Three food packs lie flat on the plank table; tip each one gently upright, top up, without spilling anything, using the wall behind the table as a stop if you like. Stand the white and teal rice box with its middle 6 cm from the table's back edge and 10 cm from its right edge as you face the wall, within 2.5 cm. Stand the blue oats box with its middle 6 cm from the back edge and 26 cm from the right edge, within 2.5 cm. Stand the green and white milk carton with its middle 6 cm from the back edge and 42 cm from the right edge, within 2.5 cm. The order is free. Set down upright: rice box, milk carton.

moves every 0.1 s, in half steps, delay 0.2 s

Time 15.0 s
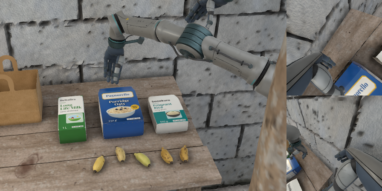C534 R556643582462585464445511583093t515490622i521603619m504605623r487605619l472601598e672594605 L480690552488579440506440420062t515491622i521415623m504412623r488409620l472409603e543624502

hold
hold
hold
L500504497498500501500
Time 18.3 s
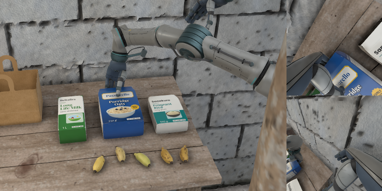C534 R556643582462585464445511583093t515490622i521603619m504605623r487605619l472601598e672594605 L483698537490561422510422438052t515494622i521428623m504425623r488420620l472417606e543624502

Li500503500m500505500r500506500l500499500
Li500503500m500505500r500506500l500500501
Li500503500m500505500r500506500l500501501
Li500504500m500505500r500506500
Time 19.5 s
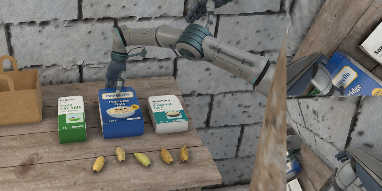C534 R556643582462585464445511583093t515490622i521603619m504605623r487605619l472601598e672594605 L483698537490561422510422438037t515494622i521440622m504444623r488442620l472426608e543624502

Lt500496500m500500499l500514500
Lt500491500i500501500m500500499l500516499
Lt501487499i500505499m500501499
Lt501485498i500507498m500504499r500502500l501502500
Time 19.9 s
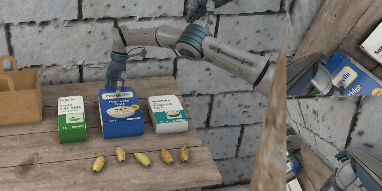C534 R556643582462585464445511583093t515490622i521603619m504605623r487605619l472601598e672594605 L483698537490561421510422438033t515493622i521441622m504448623r488448619l472435608e543624502

hold
Ll502502500
L502496499t500489498i500501500l502507499
L500490494t501490498
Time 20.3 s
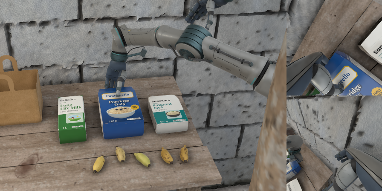C534 R556643582462585464445511583093t515490622i521603619m504605623r487605619l472601598e672594605 L483698537491560421509421439024t515488623i521446621m504451621r488450619l471437608e543625502

L500476487507498502500
L502464480510496502500i499502499l502505499e492456457
L502456472510496502500i499503499e493450448
L504452468511498501500t501484497i499511496m500505500r500502500e495446444
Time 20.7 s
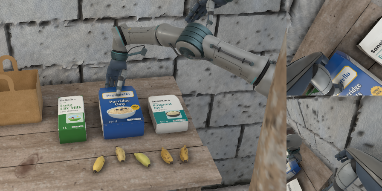C534 R556643582462585464445511583093t515490622i521603619m504605623r487605619l472601598e672594605 L483696536491561421509421439022t515486623i521446621m504452621r488450619l471439608e543622500

L504450465513500500500t501485497l501500500e498446439
L506452461516500497500e499452430
L507452455522502495500t500487497l500499500e497458416
L507456452525504492500t500487497
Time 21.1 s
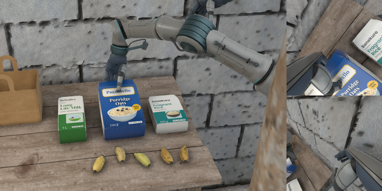C534 R556643582462585464445511582093t515490622i521603619m504605623r487605619l472601598e672594605 L484686530492566425510426434009t516478621i520453619m504455621r488452619l472442607e542611489

L507460450526508491500
L507464450528508490500t500490498i500504498l500499500
L506474461522506492500
L504484473516506494500
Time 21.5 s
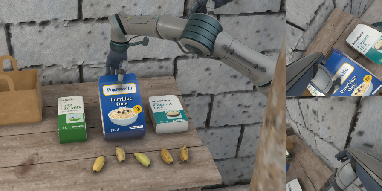C534 R556643582462585463445511582093t515490622i521603619m504605623r487605619l472601598e672594605 L486677521492577437504437422003t516474621i520454618m504457621r488452619l473441607e542603470

L500492487
hold
L500500500502500499500
L500500500
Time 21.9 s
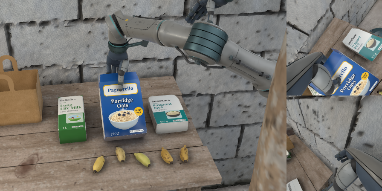C534 R556643582462585464445511583093t515490622i521603619m504605623r487605619l472601598e672594605 L487673515493584447498446416001t516471620i521454618m504456621r488452619l473440608e543603459

Lt499489497i499506497m500501499l500499500
Lt501478491i499512494m501505497
Lt502470487i499516492m501507496
Lt502470486i499516491m501507496
hold
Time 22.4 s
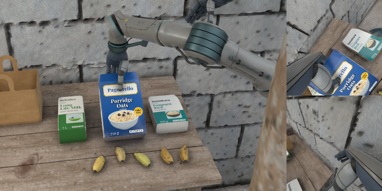C534 R556643582462585464445511583093t515490622i521603619m504605623r487605619l472601598e672594605 L487673515494584447498446416000t516470620i520455618m504457621r488452619l473439608e543603459

L498500501504500499500
Li498514492
hold
L498496501508502501500
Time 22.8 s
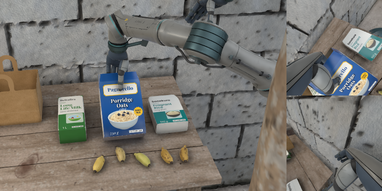C534 R556643582462585464445511583093t515490622i521603619m504605623r487605619l472601598e672594605 L487673515494584446499446416000t516470620i521455618m505458621r488452619l473439608e543603459

L498488504514502501500
L499476508525502502500
L499464514534502503500
L500458516537502503500m501507495
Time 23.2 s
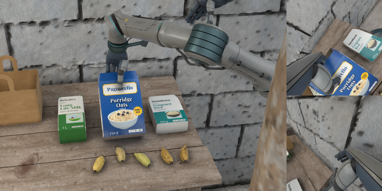C534 R556643582462585464445511583093t515490622i521603619m504605623r487605619l472601598e672594605 L487672515493587451499450413000t516470620i521455618m505458621r488452619l473439608e543603457

L499456517538502505500
L498458523538500505500t502474488i498516491m501510493
L497460531537500503500t501476488i497518490m502512492
L495472546532502504500
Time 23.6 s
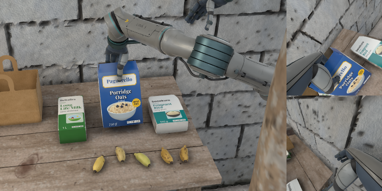C534 R556643582462585464445511583093t515490622i521603619m504605623r487605619l472601598e672594605 L486664520489596475499475403000t516466619i521453619m504455622r488452619l473439608e545605447

L492484562529502504500
L491494573525500502500
L489500577521500503500i498516491m502514491
L489504580522502505500
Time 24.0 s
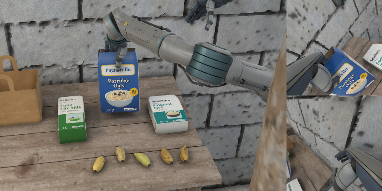C534 R556643582462585464445511583093t515490622i521603619m504605623r487605619l472601598e672594605 L484660531487599498498498400000t516467619i521454618m504455622r488452619l473439608e544609444

L491502579522502505500
L491502573521500503500
L491500567521500503500
L494500555518500503500
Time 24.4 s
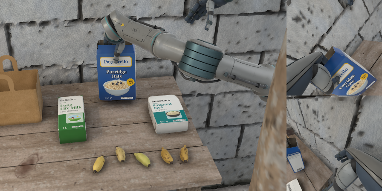C534 R556643582462585464445511583093t515490622i521603619m504605623r487605619l472601598e672594605 L481662549485598513497512401000t515467619i521454618m504455622r488452619l473439608e541611452

L495498541513500502500
L498496528508500501500t503475489i498515492m502515490
L499494517507500502500
L501494507
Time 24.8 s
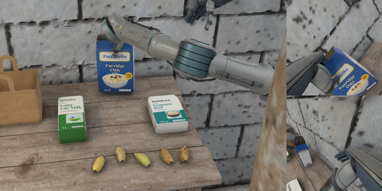C534 R556643582462585464445511583093t515490622i521603619m504605623r487605619l472601598e672594605 L479663560483596522497522403000t515468619i520455618m504455622r488452619l473439608e538614459

L503492500503500500500
Lt503474488i498513493
hold
hold
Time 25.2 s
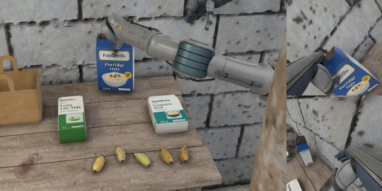C534 R556643582462585464445511583093t515490622i521603619m504605623r487605619l472601598e672594605 L479663562483595524497524403000t515469620i521455618m504455622r488452619l473439608e537615461

Lt504474488m502515489
hold
L504492499
hold
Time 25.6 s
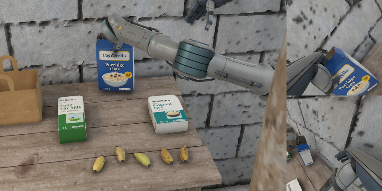C534 R556643582462585464445511583093t515490622i521603619m504605623r487605619l472601598e672594605 L479663562483595524497524403000t515469620i521455618m504456621r488452619l473439608e537615460

hold
L502492499
Li498512494m502516489
L500494500
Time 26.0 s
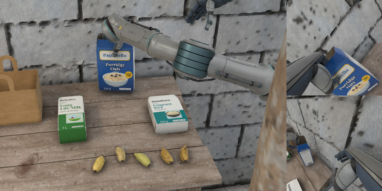C534 R556643582462585464445511583093t515490622i521603619m504605623r487605619l472601598e672594605 L479663562483595524497524403000t515469620i521455618m504456621r488452619l473439608e538615460

L500498503
L498500504
L497500505
L497500505i498511494m502517488
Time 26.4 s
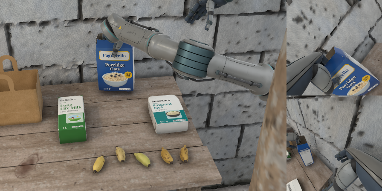C534 R556643582462585464445511583093t515490622i521603619m504605623r487605619l472601598e672594605 L479664562483595524497524403000t515469620i521455618m504456621r488452619l473439608e537615461

L497500505
L497498505
L497498505
L497500505
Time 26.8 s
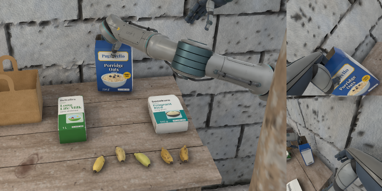C534 R556643582462585464445511583093t515490622i521603619m504605623r487605619l472601598e672594605 L478665564483595524497524403000t515469620i521455618m504456621r488452619l473439608e537616463

L495500504
L497500503
L498502501m502517487
L503502500
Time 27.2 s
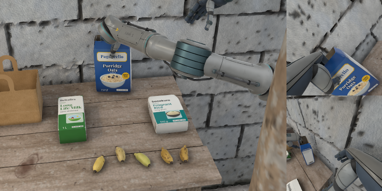C534 R556643582462585464445511583093t515490622i521603619m504605623r487605619l472601598e672594605 L476666565483596524497524403000t516469620i521455618m504456621r488452619l473439608e536617465

L504502499
L502494499
hold
hold
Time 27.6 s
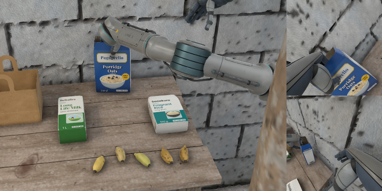C534 R556643582462585464445511583093t515490622i521603619m504605623r487605619l472601598e672594605 L476668565483595524497524403000t516469620i521455618m505456621r488452619l473439608e536618465

Li498511495m502518487
hold
hold
L503496500t502482494i499507497m501512492
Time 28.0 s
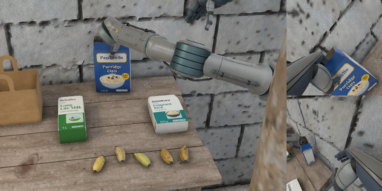C534 R556643582462585464445511583093t515490622i521603619m504605623r487605619l472601598e672594605 L476668565483596524497524403000t516469620i521455618m505457621r488452619l473439608e536618466

Lt500496499i499501499m500503498
Lt500501500i500499501m500498500r500498500l500498500
Lt500503499i502497501m500496500r500496500l500496500
Lt500504499i501493503m500491500r500491500l500493500
